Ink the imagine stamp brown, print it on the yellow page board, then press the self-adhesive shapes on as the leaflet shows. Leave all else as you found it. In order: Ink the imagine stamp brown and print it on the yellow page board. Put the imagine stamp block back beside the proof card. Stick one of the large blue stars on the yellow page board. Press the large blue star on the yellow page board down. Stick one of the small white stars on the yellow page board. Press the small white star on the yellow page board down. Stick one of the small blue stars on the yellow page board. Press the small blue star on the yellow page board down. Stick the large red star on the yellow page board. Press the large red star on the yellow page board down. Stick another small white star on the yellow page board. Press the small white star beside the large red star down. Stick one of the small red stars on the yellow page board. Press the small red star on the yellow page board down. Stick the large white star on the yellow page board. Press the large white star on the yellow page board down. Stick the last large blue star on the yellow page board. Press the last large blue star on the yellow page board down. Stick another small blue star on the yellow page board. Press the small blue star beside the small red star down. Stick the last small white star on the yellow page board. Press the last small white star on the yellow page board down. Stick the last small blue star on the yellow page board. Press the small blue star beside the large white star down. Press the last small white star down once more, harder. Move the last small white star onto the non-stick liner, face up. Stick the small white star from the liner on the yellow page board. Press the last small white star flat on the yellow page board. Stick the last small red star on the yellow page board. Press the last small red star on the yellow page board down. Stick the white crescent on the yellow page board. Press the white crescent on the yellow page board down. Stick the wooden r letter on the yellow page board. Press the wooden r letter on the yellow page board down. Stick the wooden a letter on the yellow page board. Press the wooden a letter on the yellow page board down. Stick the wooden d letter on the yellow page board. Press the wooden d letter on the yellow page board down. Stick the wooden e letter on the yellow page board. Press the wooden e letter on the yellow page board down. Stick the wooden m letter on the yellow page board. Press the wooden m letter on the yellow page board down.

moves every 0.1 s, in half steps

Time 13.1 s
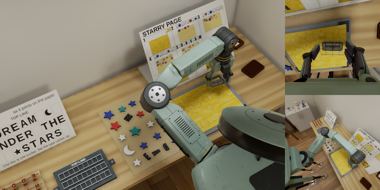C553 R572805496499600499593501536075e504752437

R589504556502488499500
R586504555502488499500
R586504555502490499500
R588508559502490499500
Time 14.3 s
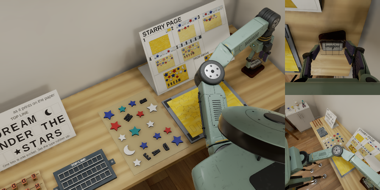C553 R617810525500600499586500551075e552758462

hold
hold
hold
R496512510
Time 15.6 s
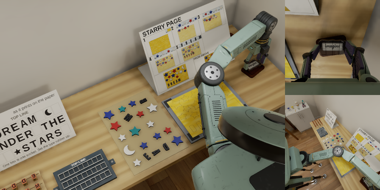C553 R616816527500600500586500551075e552762464

R498496501
R498488501
R498480496
R488472477501502502500
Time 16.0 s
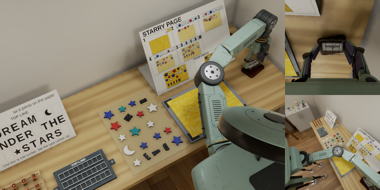C553 R615813527500600500586500551075e552761463

R474468454
R460472430
R450482412
R447490405497502499500e406484462
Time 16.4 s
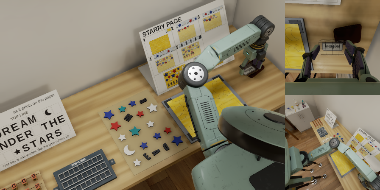C553 R606808511499600501587500550075e536754457

R449496404e408512467
R447500405496502500500e416516466
R446502403e419504456
R447504405498502501500e425498451
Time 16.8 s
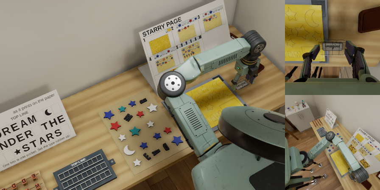C553 R595808493500600501587500549075e517755449

R449508409
R454512417
R462514429496502500500
R474514453
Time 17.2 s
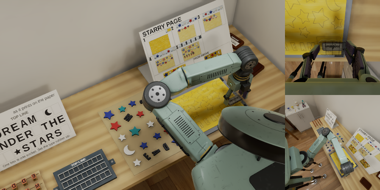C553 R585811473500600501588500547075e503754438

R483514470
R494508485
R498504496
hold
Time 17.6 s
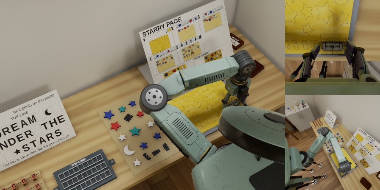C553 R583812471500600500588500547075e500755436

hold
R501508502
R501516502
R501520502
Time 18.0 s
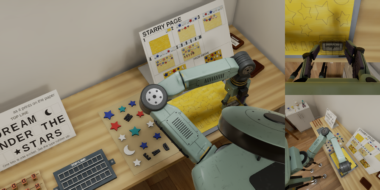C553 R583814471500600500588500547075e500756436

R500518500
R500516500
R500514500
R500508500
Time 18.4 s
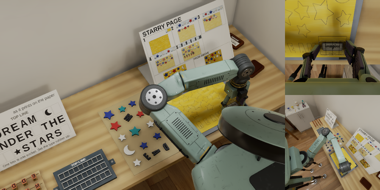C553 R583817471500600500588500547075e500757436

R500508500500498500500
hold
R500508500500500500500
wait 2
R500502500
R500496500
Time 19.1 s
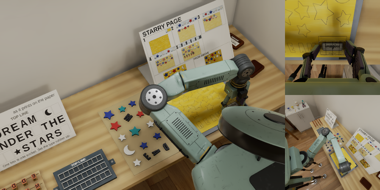C553 R583817471500600500588500548075e500757436

R500488500
R497480497
R476474490500504500500
R451470482500508500500
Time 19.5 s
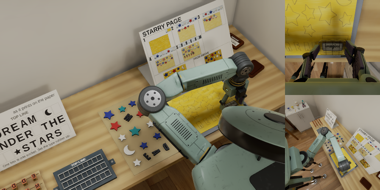C553 R580812470500600500589500546075e499756434

R426470475500512500500e448512439
R411476470498516501500e442522429
R406484472498520501500e441528423
R402486474498522501500e447530420
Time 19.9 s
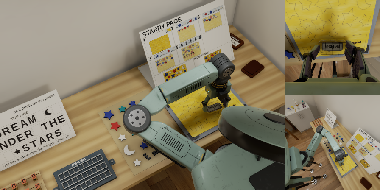C553 R563808465500600501593499536075e486760418

R401490476499522503500e456512412
R397492478499524503500e463500403
R398492480498524501500e473490401
R398492484500522500500e479496405
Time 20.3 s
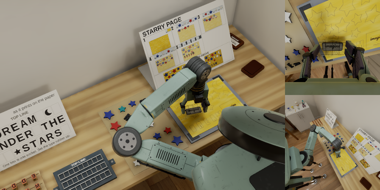C553 R538806460500600500599500517075e477762398

R397494487501522502500e485506417
R396496490499524503500e492498423
R396498494498524501500e496496434
R397498498500524500500e499494442
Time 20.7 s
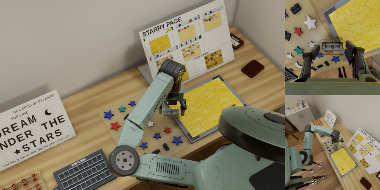C553 R518805458500600500600500501075e475762381

R398498500501524502500e503490451
R399498501501522502500
R399500508501522502500e503496475
R399502512501522502500e505486485
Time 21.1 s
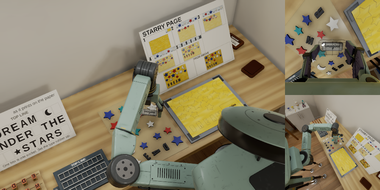C553 R496805458501600500599499484075e475762372

R398500515501522502500e501498497
R399502518501522502500
R398506521501520502500
R400506525501520502500
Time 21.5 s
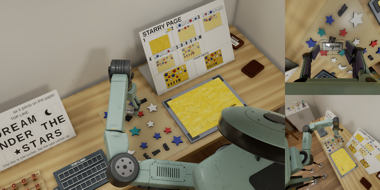C553 R473805462501600500595499468075e475763374

R403508528501520502500
R403510532501518502500
R405512533502516504500
R405514533502516504500
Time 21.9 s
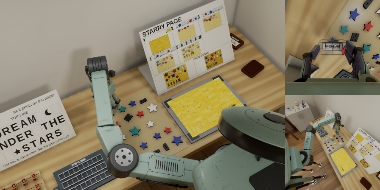C553 R449807469501600500589499454075e474766383

R405520531501514502500
R404524530501512502500
R411528520502510504500
R426528509502508504500
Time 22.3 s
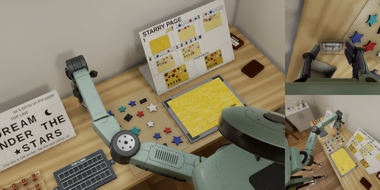C553 R429813473501600500584499446075e476769397

R439526500
R458524494
R477522492
R490520496
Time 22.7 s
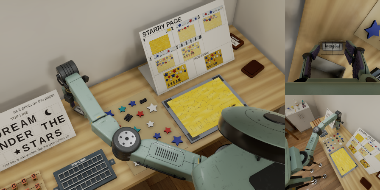C553 R421818472500600500584500445075e476771402

R497516499
R500512500
hold
hold
R500502500500500500513
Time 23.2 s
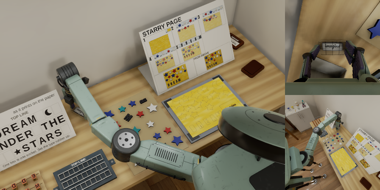C553 R421820472500600500584500445075e476773401

hold
hold
hold
hold
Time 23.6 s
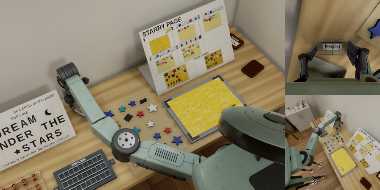C553 R421820472500600500584500445088e476773401

hold
R503496501
R506476510
R511460517
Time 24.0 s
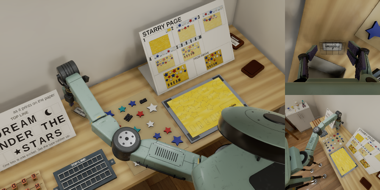C553 R422817473500600501584500445088e476772402

R510470513
hold
R500500500
R500500500
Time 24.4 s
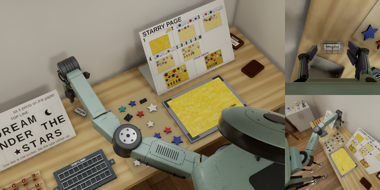C553 R423814474500600500584500445088e477770404

R503498501500500500460
R516494502500496500460
R532488504500492500460
R546486500500484500460
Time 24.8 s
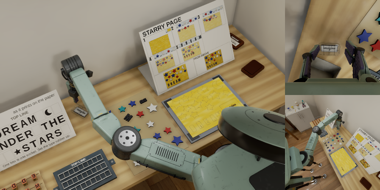C553 R427812475500600501586501449071e477769401

R552486495500474500500
R555490488500468500500
R556494483499464498500
R555498481499462498500
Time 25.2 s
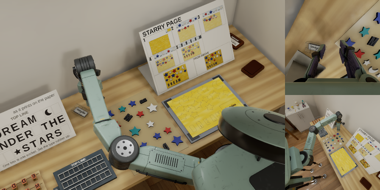C553 R439811472499600500596501472043e475767391

R553502482499464498500
R547506482499468498500
R539508484499474498500
R531512487501480497500
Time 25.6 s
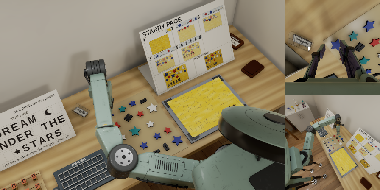C553 R449812468499600500600501494043e474767383

R524514490501488497500
R513508495
R504502498
hold
hold
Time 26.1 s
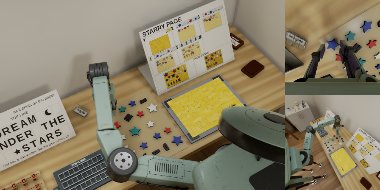C553 R451814467500600500600500497043e474768380

R501510497500498500500
R501520497
R501524497
R500522500
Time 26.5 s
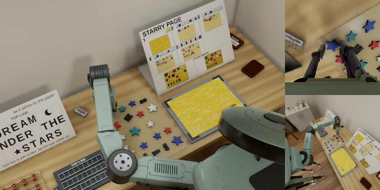C553 R452817467500600500600500498043e473769380

R500516500
R500508500
R499504498
hold
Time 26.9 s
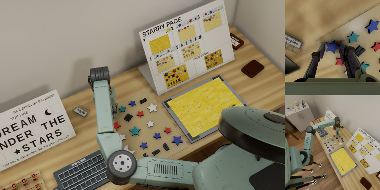C553 R452819466500600500600500498043e473770379

R500500500
hold
R500500500500500500486
hold
R500500500
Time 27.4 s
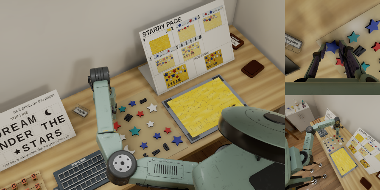C553 R452820466500600500600500498035e473771379

hold
hold
hold
R500498500500500500494
R500488500
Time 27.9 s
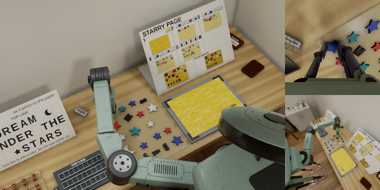C553 R452819466500600500600500498033e473770379

R504476500
R525466503500502500500
R549464508500506500500
R573470513498510501500
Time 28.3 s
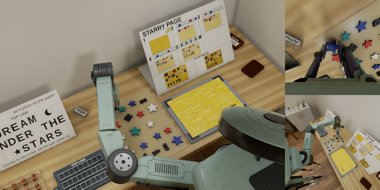C553 R457813467500600501600500496033e474767379

R593476515497510499500
R601484514499512498500
R606488514501512497500e501496513
R604494515499512498500e501498523
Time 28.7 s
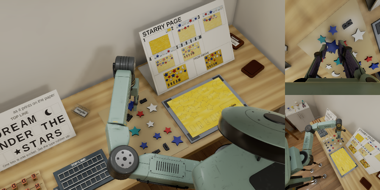C553 R478809470499600500599501488033e474764381

R603498517499512498500
R603500517500512500500
R604502515500512500500
R606504514501512497500
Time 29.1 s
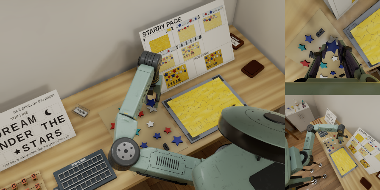C553 R498809473499600500598501480033e476762388

R602508516501510497500
R589512515499510498500
R575516512499508498500
R549518508499506498500
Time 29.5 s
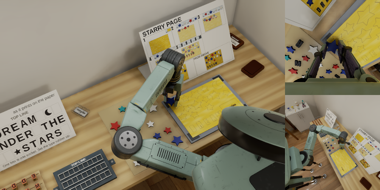C553 R521811476499600500596501471033e478761398

R528518504
R512512502
R503504501502500499500
hold
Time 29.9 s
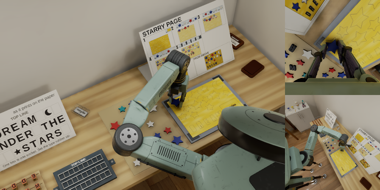C553 R525814477500600500595500470033e478762400

hold
R501506502
R501512502
R501514502
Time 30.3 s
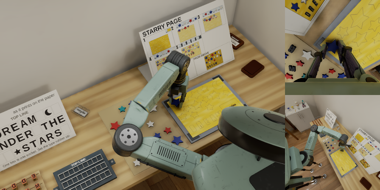C553 R525815477500600500595500470033e478762400

R500514500
R500512500
R500508500
R500504500
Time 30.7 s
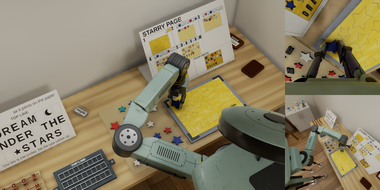C553 R525818477500600500595500470033e478763400

hold
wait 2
R500502500500500500510
R500502500500500500509
hold
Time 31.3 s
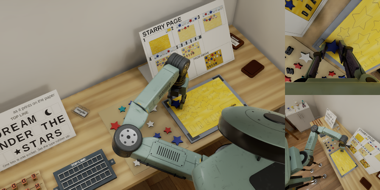C553 R525818477500600500595500470040e478764400

hold
R500498500
R500488500
R504478498
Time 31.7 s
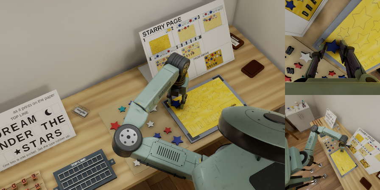C553 R525817477500600500595500470042e478763400

R523484493497500493500
R540496487495500487500
R528508490496500491500
R509514496
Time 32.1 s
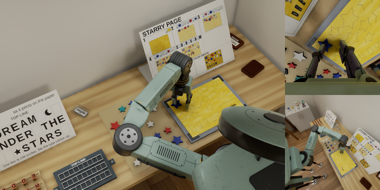C553 R530815475506600498595494470042e478764401

R500510500
hold
R500506500
hold
R500504500
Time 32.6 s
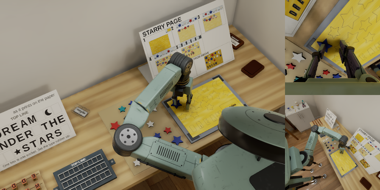C553 R531816475506600498595494470042e478764401

R500496500
R497484499500502500500
R479472487502508506500
R457468470505518511500
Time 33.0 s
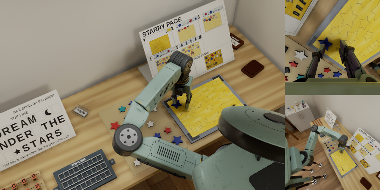C553 R529813474504600499594496467042e478762399

R434476456504528509500
R415486447502534504500
R410498445500536500500e487518412
R411504444498538501500e494504409
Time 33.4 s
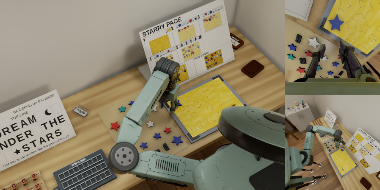C553 R512809463500600501584500446042e474764382

R423510450498532501500e499508425
R435514460500526500500e499518440
R456518473500518500500e503506460
R473516483499512503500e507482471
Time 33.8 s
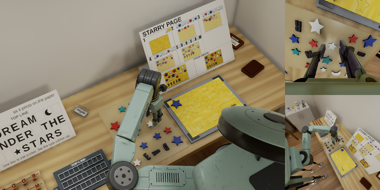C553 R498812454501600501571500430042e474766368

R488510492e506482484
Re503492497
hold
hold
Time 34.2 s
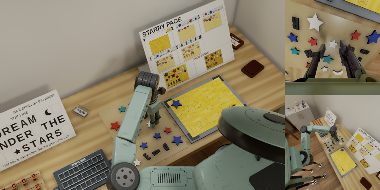C553 R496814453500600500569500428042e475764366

R500510500
R501522502
R501526502
R500522500
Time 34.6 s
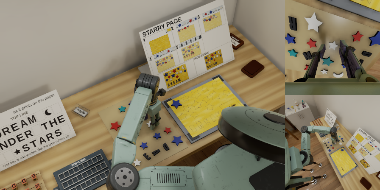C553 R496817454499600500570500428042e475766366

R500514500
R500510500
hold
hold
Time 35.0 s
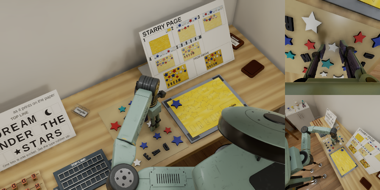C553 R496820454500600500570500428042e474767366

hold
R500500500500500500475
hold
hold
hold
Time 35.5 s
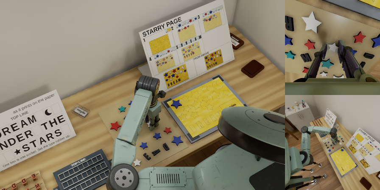C553 R496820454500600500570500428029e474767366

hold
hold
hold
R500500500500500500494
